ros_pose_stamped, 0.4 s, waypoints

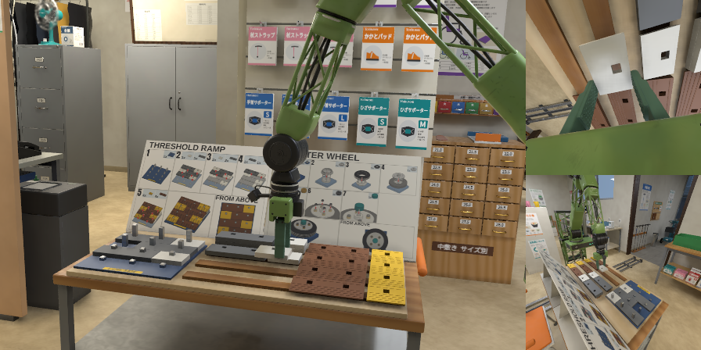R 724 -71 69, 0 0 -100, 1 -100 0, 55. Base. Camera 491 1097 478, 23 -95 -19, -97 -24 3
pose: {position: {x: 0.7236, y: -0.0707, z: 0.0687}, orientation: {x: 1.000, y: 0.004, z: 0.000, w: 0.000}}
gripper: {position: 0.0547}
base: {forward: 0.0000, left: 0.0000, turn_left: 0.000}

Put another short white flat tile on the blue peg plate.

pose: {position: {x: 0.8642, y: -0.0848, z: 0.0864}, orientation: {x: 1.000, y: 0.004, z: -0.001, w: 0.000}}
gripper: {position: 0.0455}
base: {forward: -0.0001, left: 0.0000, turn_left: 0.000}
